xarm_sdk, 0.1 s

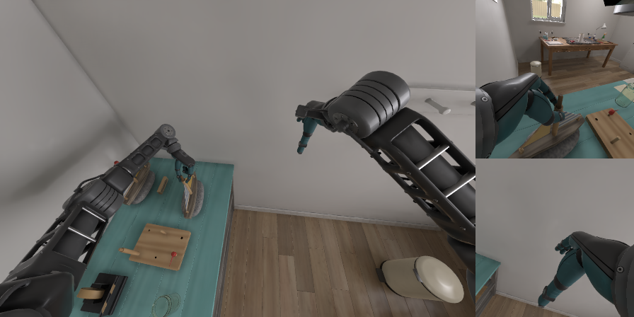R 608 -22 530, 9 12 -99, 98 15 10, 96, tips 15 -12 123, 21 106 124, 4 106 125, -13 107 122. L 475 388 210, -59 -11 -80, -19 98 0, 4, tips 20 -31 125, 19 -60 125, 5 -40 64, -10 -38 59. Base. Camera 229 27 855, 56 22 -80, 37 -93 0
right.set_servo_cartesian([607.8, -21.7, 530.5, 174.0, -6.1, 99.2])
right.set_gripper_position(850)
right.move_thumb(14.9, -12.0, 123.1)
right.move_index(21.1, 105.6, 124.2)
right.move_middle(3.9, 106.3, 125.3)
right.move_ring(-12.6, 106.7, 121.6)
left.set_servo_cartesian([475.2, 388.2, 209.9, 180.0, -36.8, -169.3])
left.set_gripper_position(36)
left.move_thumb(20.2, -31.0, 125.2)
left.move_index(19.2, -59.7, 125.2)
left.move_middle(5.5, -40.5, 63.7)
left.move_ring(-10.0, -38.1, 59.1)
base.move(0.0, 0.0, 0.0)

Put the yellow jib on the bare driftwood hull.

left.set_servo_cartesian([475.2, 388.2, 210.3, 180.0, -36.8, -169.3])
left.set_gripper_position(46)
left.move_thumb(20.2, -29.0, 125.2)
left.move_index(19.2, -61.7, 125.2)
left.move_middle(5.5, -40.5, 64.2)
left.move_ring(-10.0, -38.1, 59.0)
base.move(-0.1, 0.0, 0.0)
